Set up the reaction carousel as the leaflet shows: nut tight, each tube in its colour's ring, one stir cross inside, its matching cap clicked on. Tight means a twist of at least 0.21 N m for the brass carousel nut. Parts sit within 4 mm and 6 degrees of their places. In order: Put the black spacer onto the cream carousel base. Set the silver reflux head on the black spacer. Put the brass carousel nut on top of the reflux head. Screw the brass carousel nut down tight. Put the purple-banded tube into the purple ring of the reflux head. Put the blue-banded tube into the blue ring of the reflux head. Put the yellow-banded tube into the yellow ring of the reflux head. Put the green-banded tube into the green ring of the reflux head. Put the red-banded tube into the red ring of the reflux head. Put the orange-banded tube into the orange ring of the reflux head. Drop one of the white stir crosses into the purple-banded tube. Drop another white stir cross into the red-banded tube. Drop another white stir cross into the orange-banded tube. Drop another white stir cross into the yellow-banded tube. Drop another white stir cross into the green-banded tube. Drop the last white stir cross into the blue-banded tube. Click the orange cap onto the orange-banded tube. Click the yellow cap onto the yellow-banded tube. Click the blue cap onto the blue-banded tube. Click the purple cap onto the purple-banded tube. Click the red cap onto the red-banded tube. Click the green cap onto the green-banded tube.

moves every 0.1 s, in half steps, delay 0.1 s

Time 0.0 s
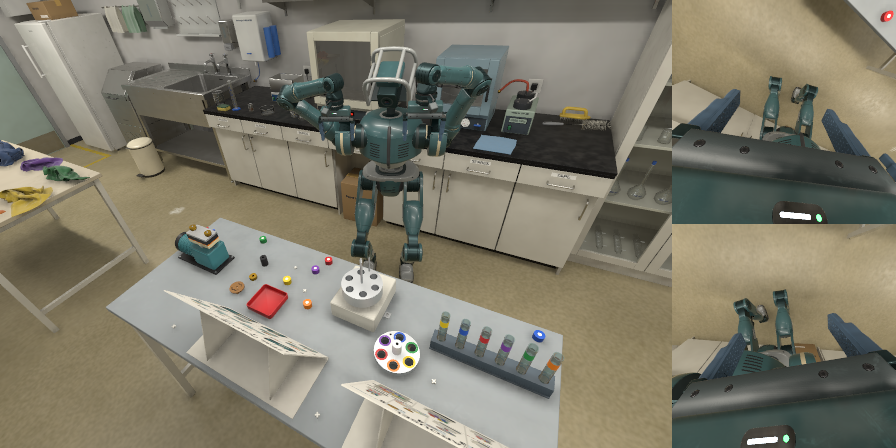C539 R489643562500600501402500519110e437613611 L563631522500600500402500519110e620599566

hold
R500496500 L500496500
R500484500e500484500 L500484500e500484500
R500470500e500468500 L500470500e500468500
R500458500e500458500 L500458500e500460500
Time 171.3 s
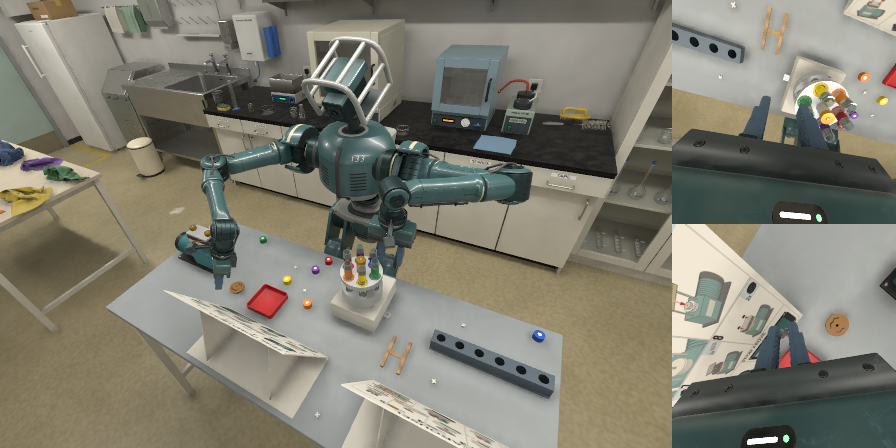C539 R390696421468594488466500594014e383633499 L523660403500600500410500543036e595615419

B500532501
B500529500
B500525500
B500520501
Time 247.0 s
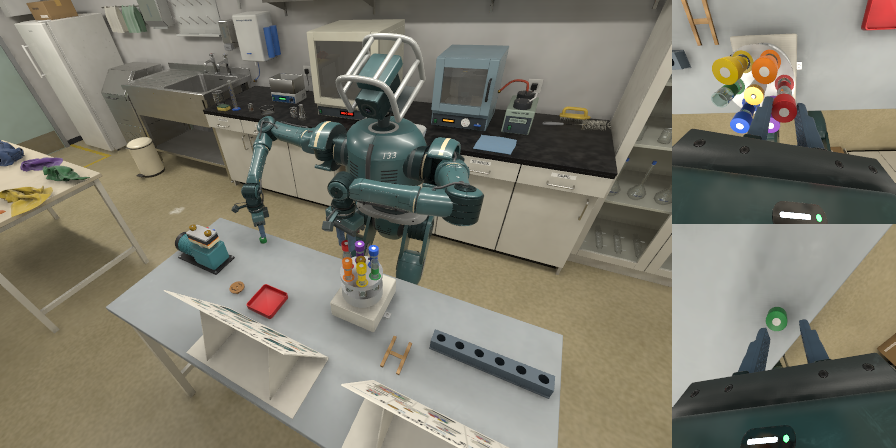C539 R400727521500600500473500596041e416636586 L492672433500600500429500570030e563619406

L500514500
L500512500
L500510500
L500510500
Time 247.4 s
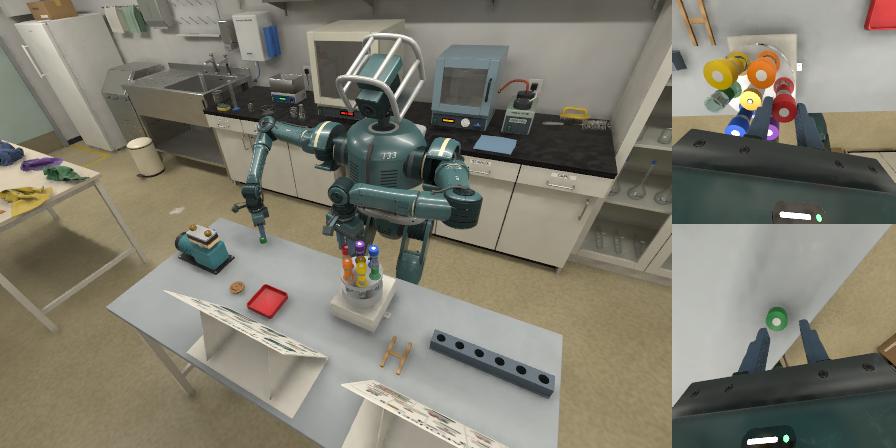C539 R400727521500600500473500596041e416636586 L492676433500600500429500570030e562621406

hold
L500502500
hold
hold
L500506500
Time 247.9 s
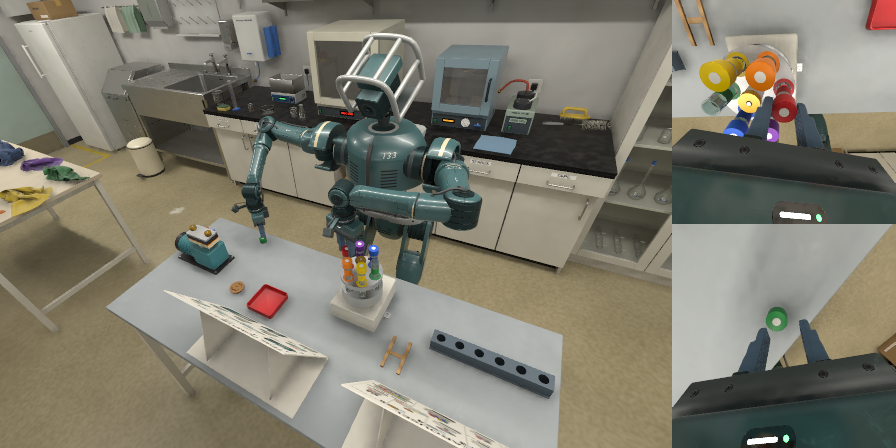C539 R400727521500600500473500596041e416636586 L492677433500600500429500570030e562622405

L502514500
L502520500
L500526500
L502528500
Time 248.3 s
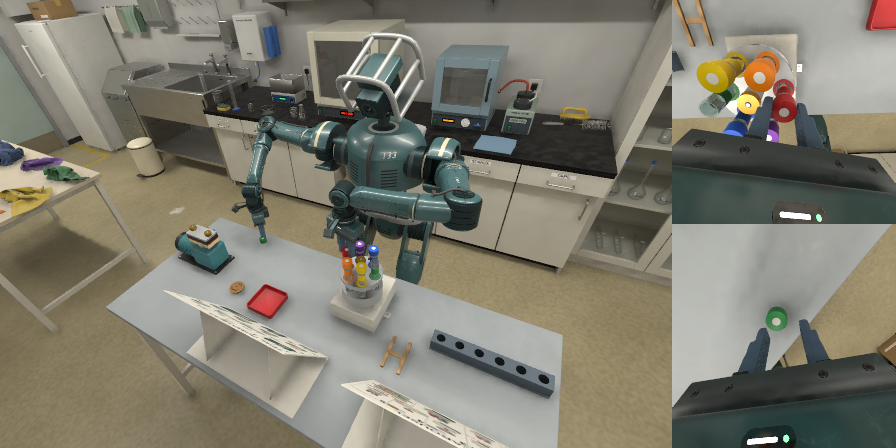C539 R400727522500600500473500596041e416636585 L492678433499600500429499570030e563623405

L502524500
L502516500
L502504500
L502494500
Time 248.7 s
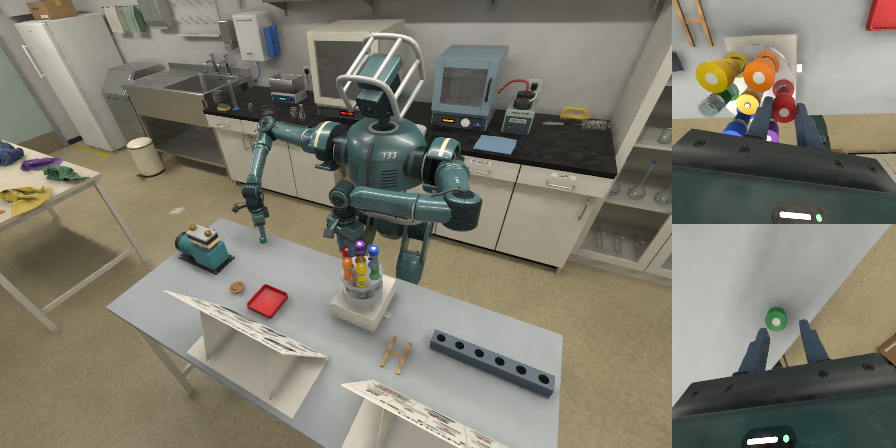C539 R400727521500600500473500596041e416636585 L492678433499600500429500570030e563623405

L500486500
L500486500
hold
L500498500
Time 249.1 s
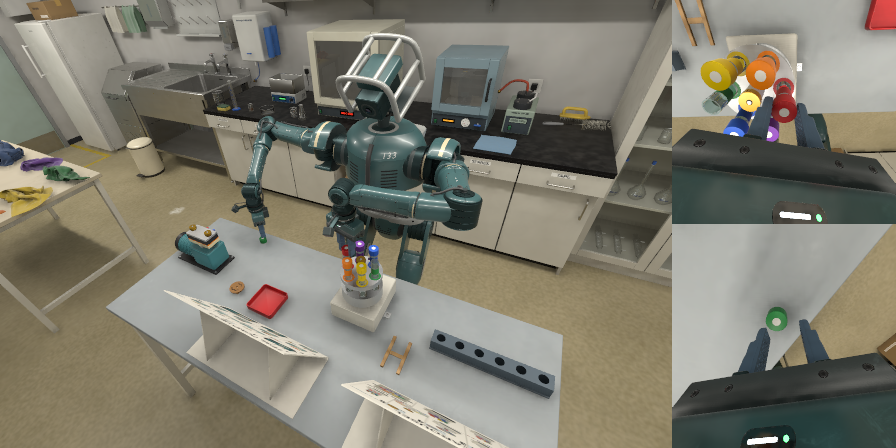C539 R400727521500600500473500596041e416636586 L492676433500600500429500570030e563622405

Le500490502
hold
hold
hold
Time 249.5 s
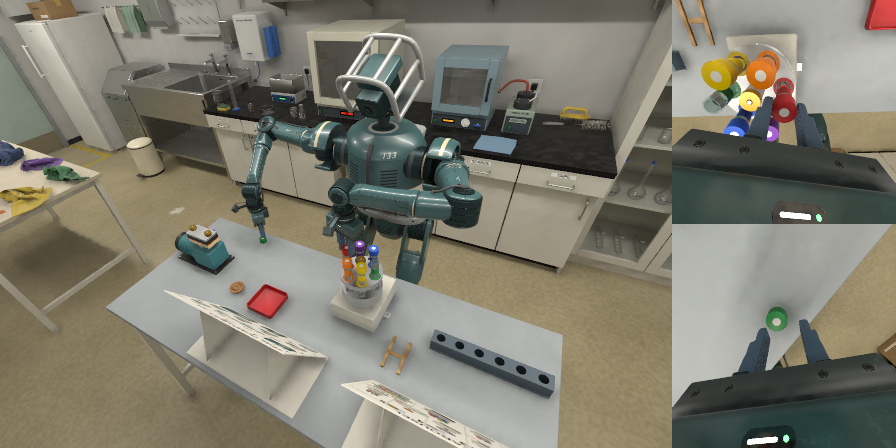C539 R400727521500600500473500596041e416636586 L492676433500600500429500570030e563620406

R496516490 L500506500
R492532482 L500510500
R494538486 L500510500
R498534494 L502508500
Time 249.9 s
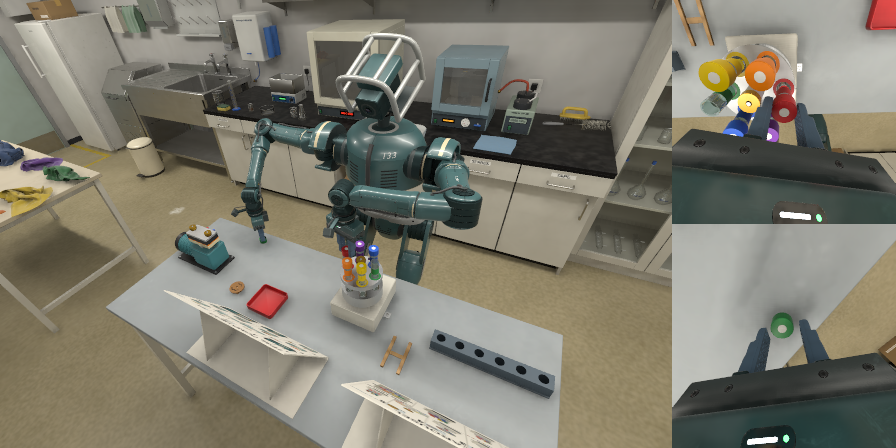C539 R399732519500600500473500596041e414637582 L492678433500600500429500570030e563621406

R500520500
L500500500
hold
hold
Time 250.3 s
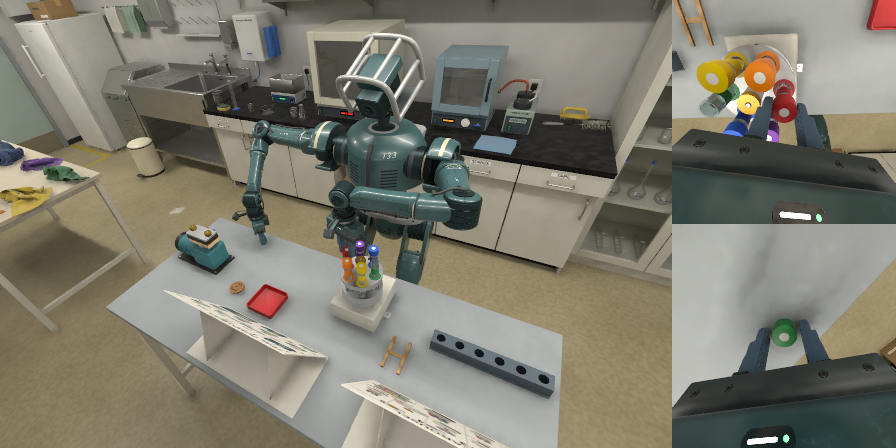C539 R399735519500600500473500596041e412637579 L492678433500600500429500570030e563622405

R500500500500500500460 L500500500500500500511
hold
hold
hold
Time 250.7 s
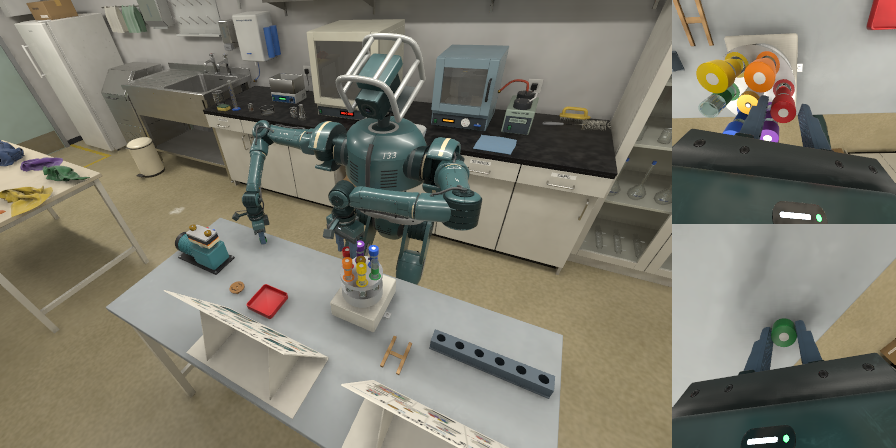C539 R399735519500600500473500596030e412637580 L492678433500600500429500570041e563622405

R500496500 L500496500
R502474498500498500500 L500480500
R504446496500494500500 L504460498
R512420490500488500500 L520450485500494500500
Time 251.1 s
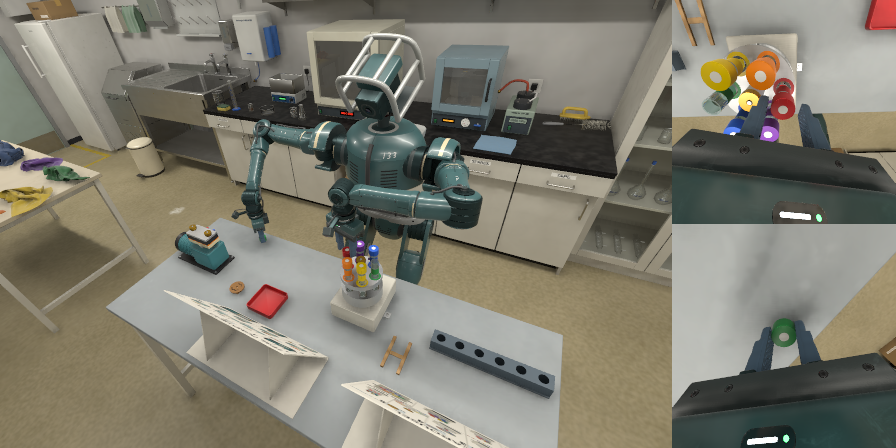C539 R399731518500600500472500596029e412637581 L492675433500600500429500570041e563621406

R523406481500484500500 L539452469500490500500
R537408467502482500500e506504510 L559464454500488500500
R551416455502482498500e494508492 L572476444500486498500
R562428446500480498500e479508473 L578484440500484498500
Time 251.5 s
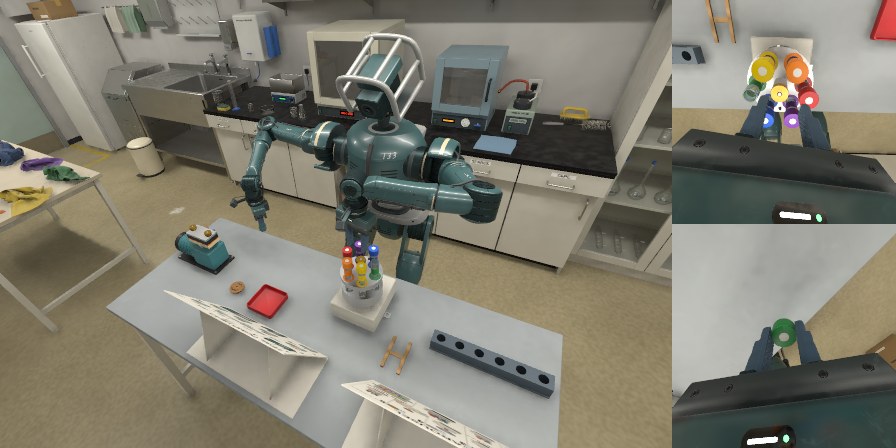C539 R405712513500600500461500592029e416636585 L502666425500600500424500564041e573617405

R568440440500482500500 L580490438500486500500
R574450436500482500500 L580492438500486500500
R578458432500482500500 L580490438500486498500
R580464432500482500500 L578490438500486498500e573504520
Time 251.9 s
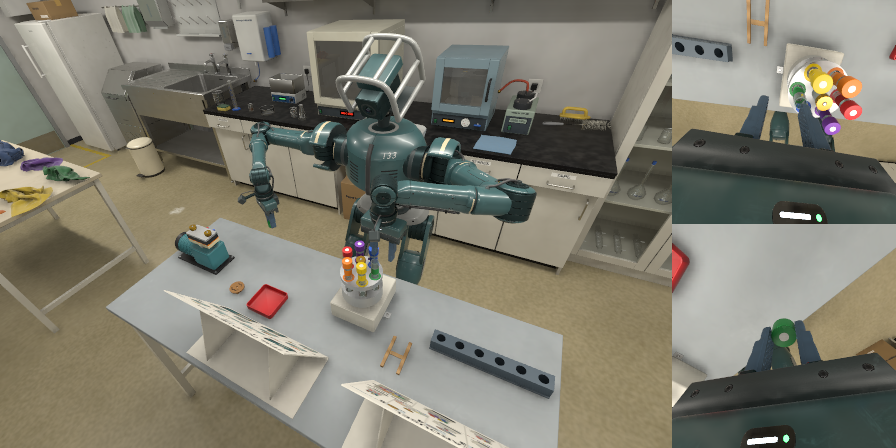C539 R421699500499600500448500585029e410637576 L520664412500600500417500556041e592620406

R580466432500482498500 L578490438500486500500
R580466432500480498500 L576490440500486500500
R580466432500480498500 L572490444500486498500
R578466432500482500500e487478374 L557494456498488498500e524506513
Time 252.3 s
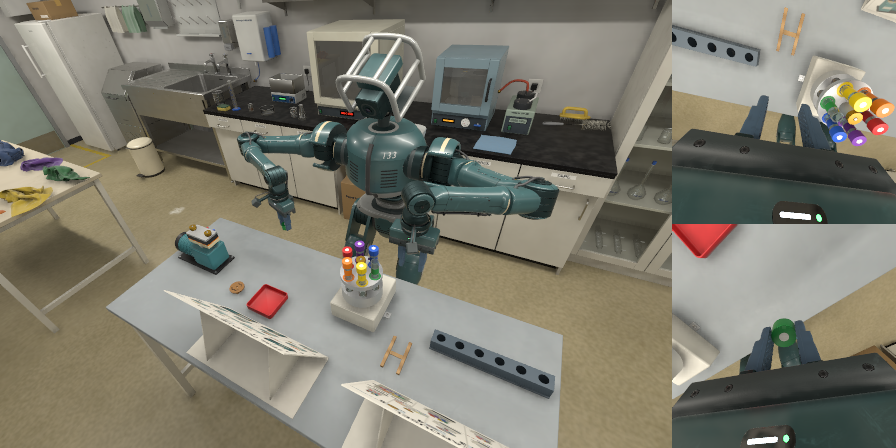C539 R438691485500600500436499577029e401637553 L536661398500600501411499547041e608622411

R578466432498482500500 L541496469498492500500e526506513
R580466432498482500500 L522496483
R580466432500482498500
R578466430500482498500
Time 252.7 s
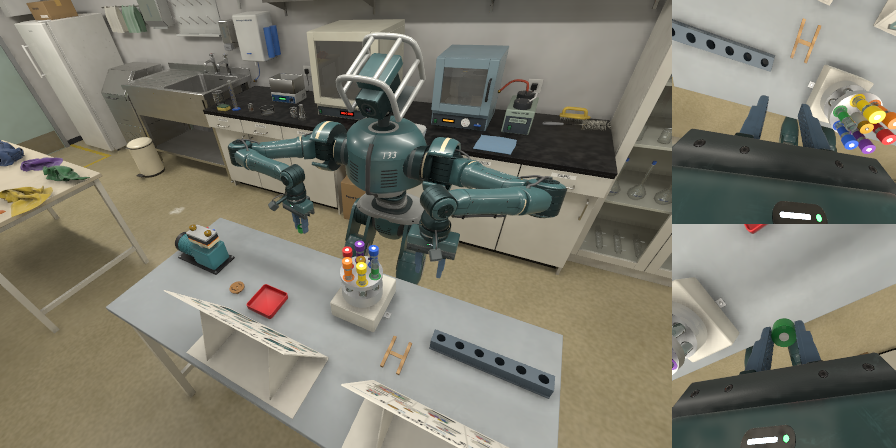C539 R456684470499600500426499567029e400632525 L544660392500600500409500542041e614623414

R580466430500482500500
R580466432498482500500
R580466432498482500500e557472408
R580466432498482498500
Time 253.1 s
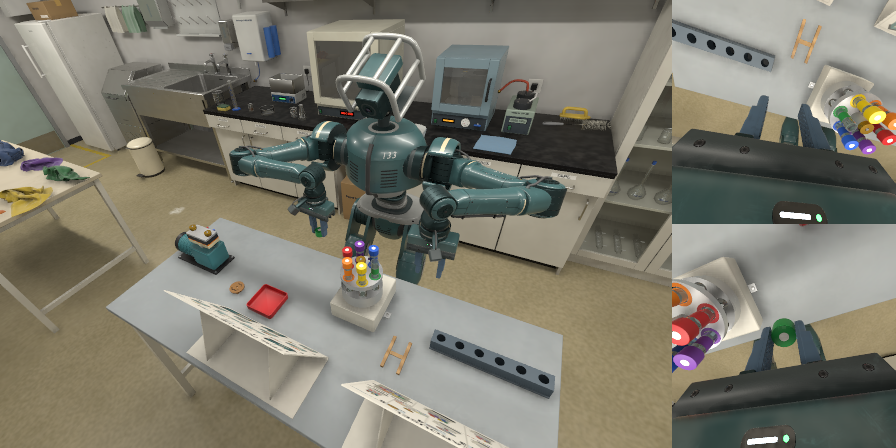C539 R473676455500600500417499556029e409628499 L544660392500600500409500542041e614623414

R578466432498480500500
R578466432500480500500
R578466432500482500500
R580468430498482500500
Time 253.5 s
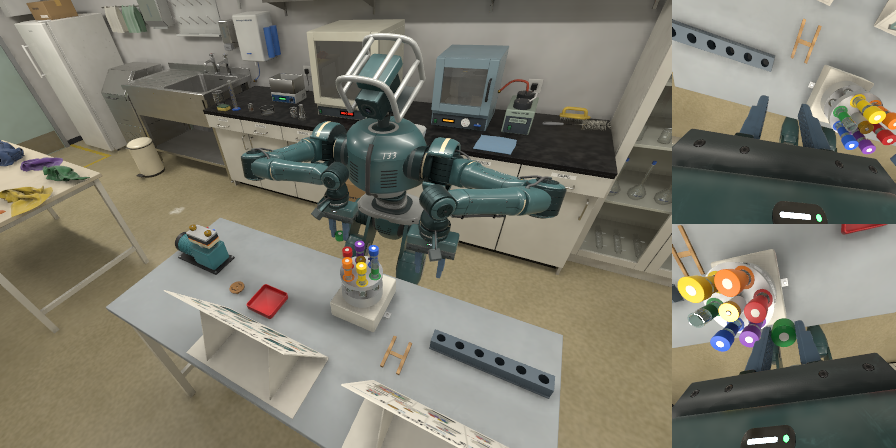C539 R491668440500600501410499544029e425623481 L544660392500600500409500542041e614623414

R580474430498482500500
R578488432498482500500
R574504436498484500500
R551524455498486500500
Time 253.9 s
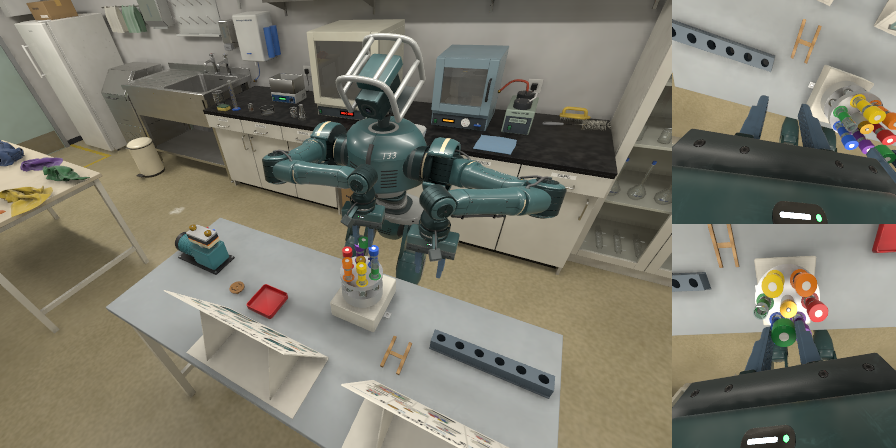C539 R509664426500600501405499531029e445620468 L544660392500600500409500542041e614623414

R525536477498490498500
R506526490498494498500
hold
R500502500
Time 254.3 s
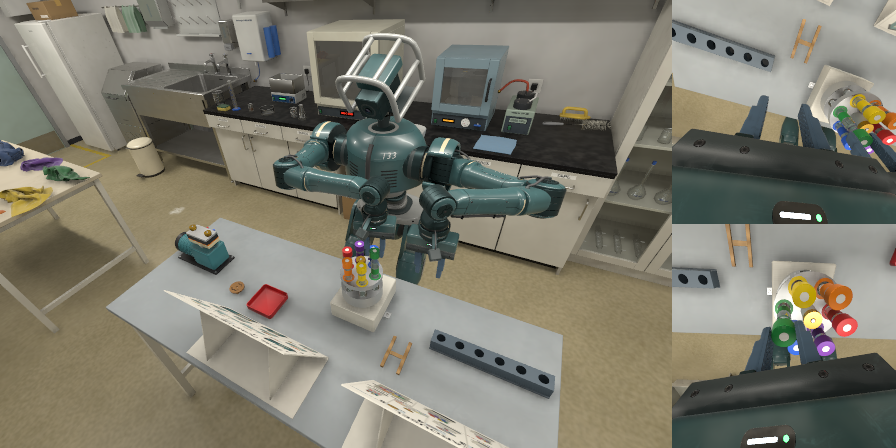C539 R514669421500600500403500525029e453623464 L544660392500600500409500542041e614623414

hold
R498504500
R500514502
R502524502
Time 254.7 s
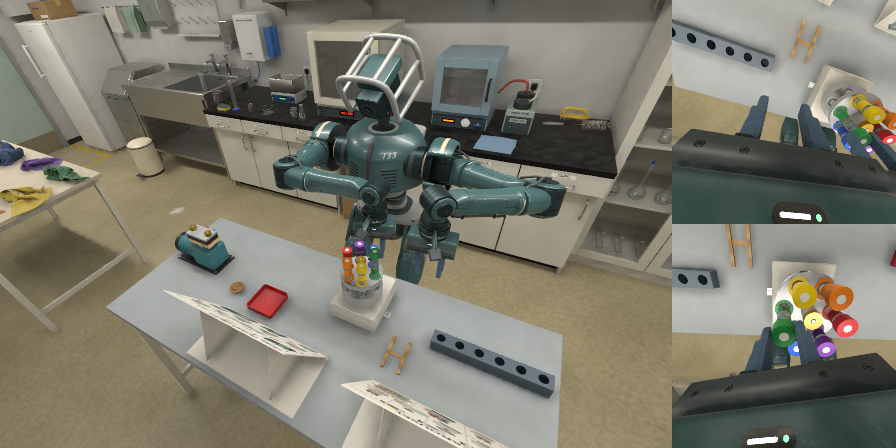C539 R514670421500600500403500525029e453623464 L544660392500600500409500542041e614623414

R500524502
R500518500
R500514500
R500512500
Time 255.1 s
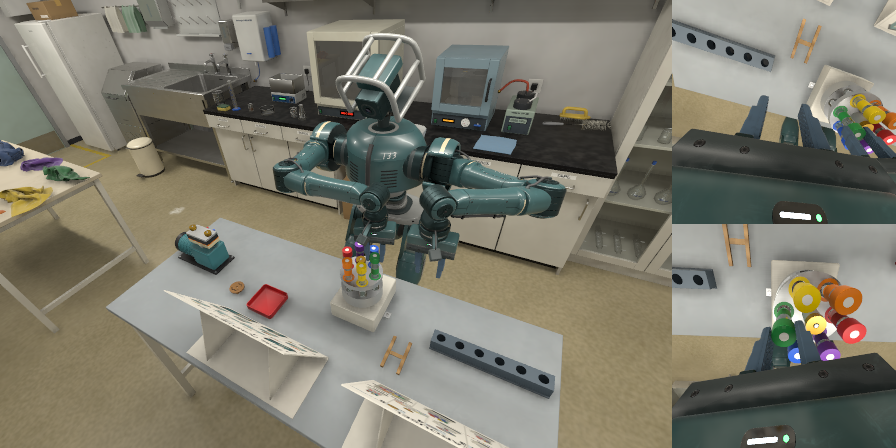C539 R514675421500600500403500525029e452625464 L544660392500600500409500542041e614623414

R500510500
R500510500
hold
R500502500
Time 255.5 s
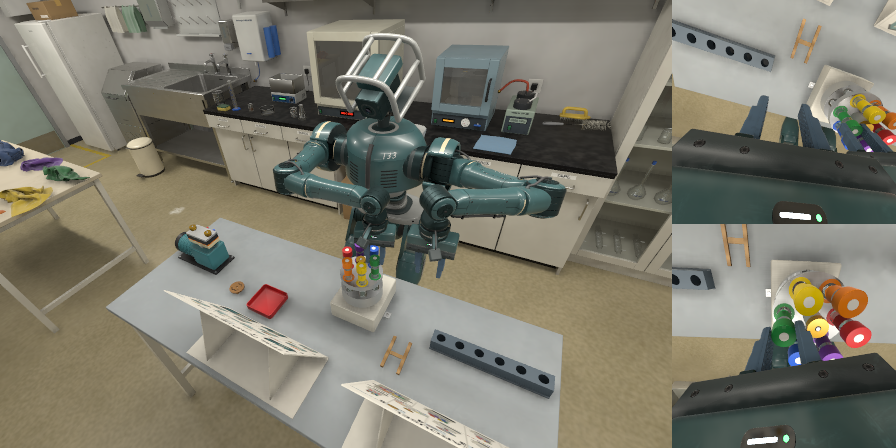C539 R514677421500600500403500525029e452626464 L544660392500600500409500542041e614623414

hold
hold
R500508500
R500514500
R500520500
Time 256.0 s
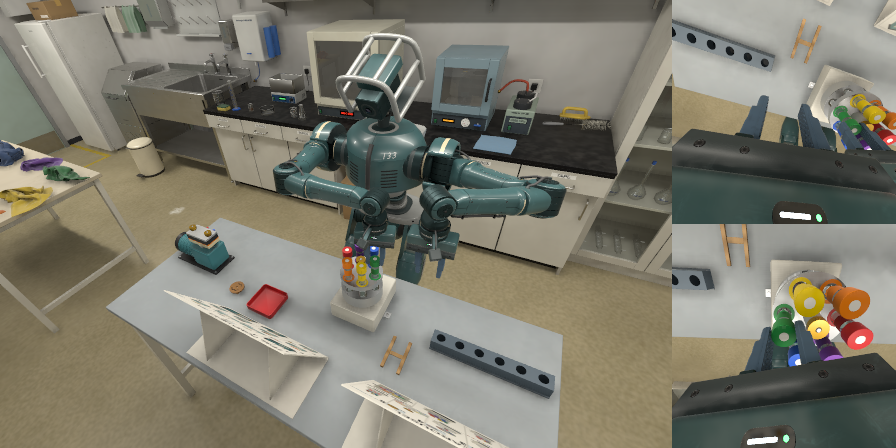C539 R514678421500600500403500525029e452627464 L544660392500600500409500542041e614623414

R500528500 L500502500
R500528500
hold
R498518500
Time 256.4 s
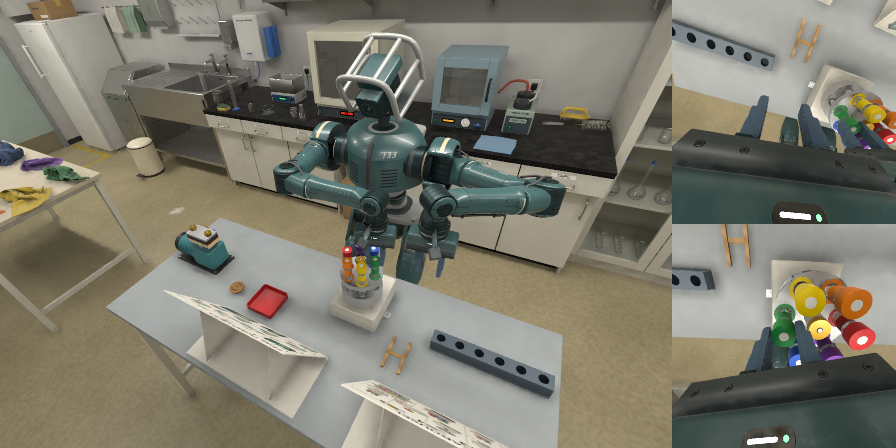C539 R514678421500600499403501525029e452627464 L544660393500600500409500542041e614623414

R498506500
R498496500
R498488500
R500486500
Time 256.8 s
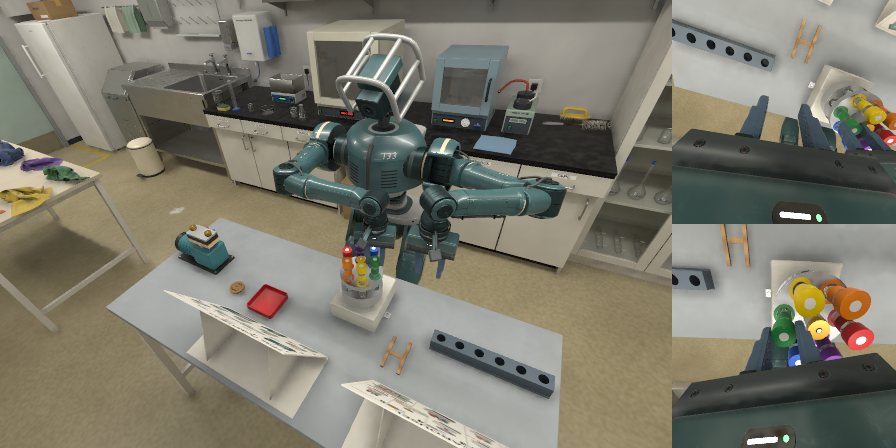C539 R514678421500600500403500525029e452627464 L544661392500600500409500542041e614624414

hold
hold
hold
R500506500
R500510500
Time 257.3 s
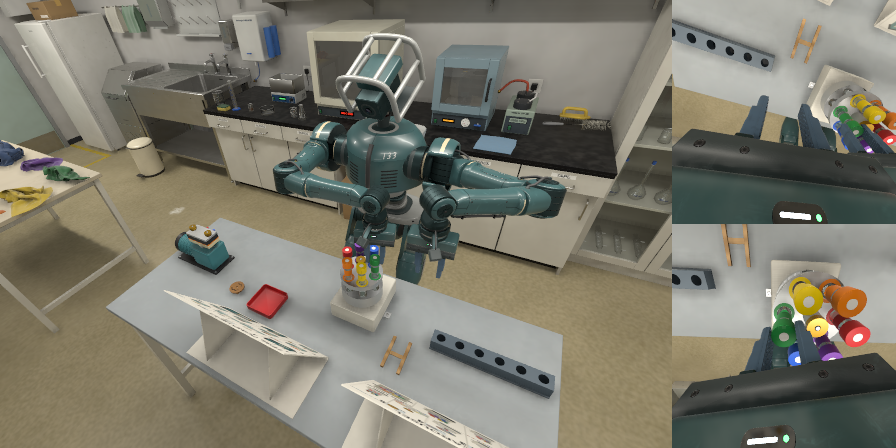C539 R514676421500600500403500525029e452626464 L544660392500600500409500542041e614624414

R500510500
R500506500
R500504500
hold
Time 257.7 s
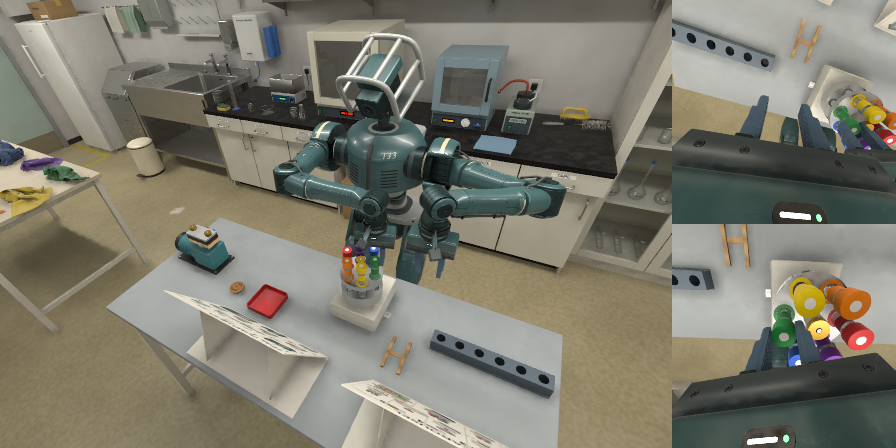C539 R514678421500600500403500525029e452627464 L544660392500600500409500542041e614624414

hold
R500502500500500500512
hold
hold
hold
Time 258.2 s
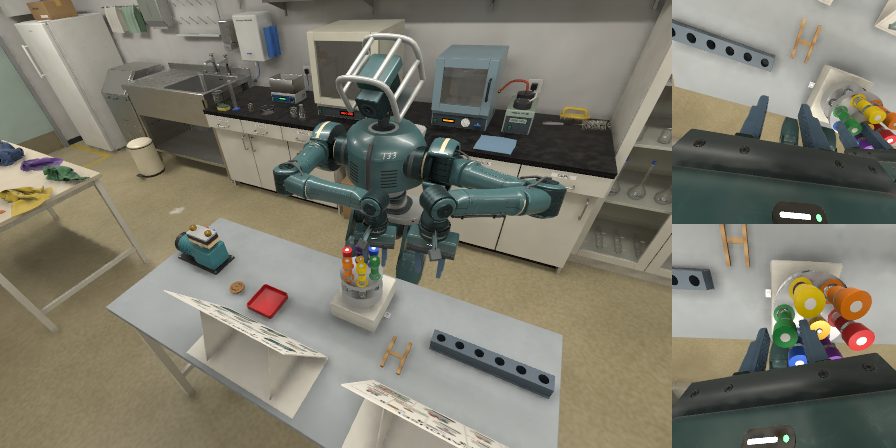C539 R514678421500600500403500525041e452627464 L544660392500600500409500542041e614624414

R500486502
R498462504
R488444514
R473434529
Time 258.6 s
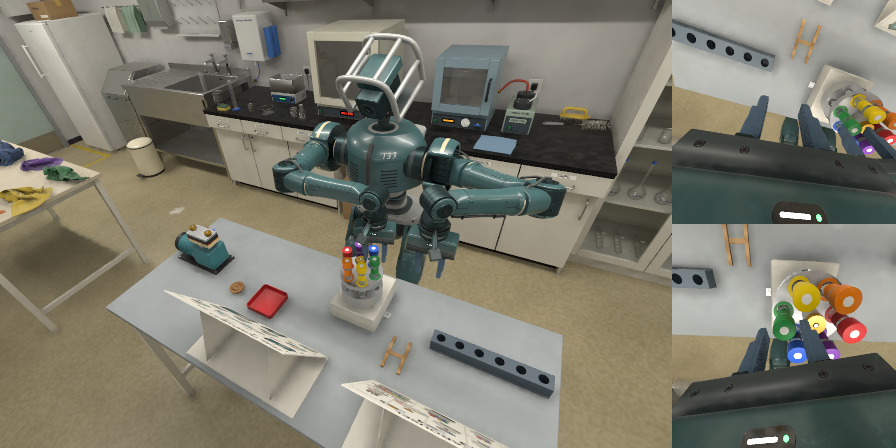C539 R514673422500600500403500525041e452625464 L544660392500600500409500542041e614624414

R463432541
R457432549
R461442547
R469456537e469470525
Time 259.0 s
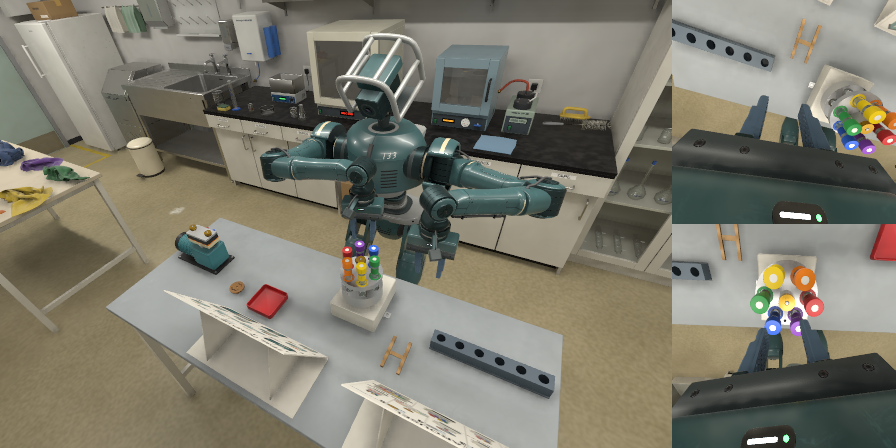C539 R505658431500600499403500525041e443618469 L544660392500600500409500542041e614624414

R481472521e484480516
R492490510
hold
R500500500
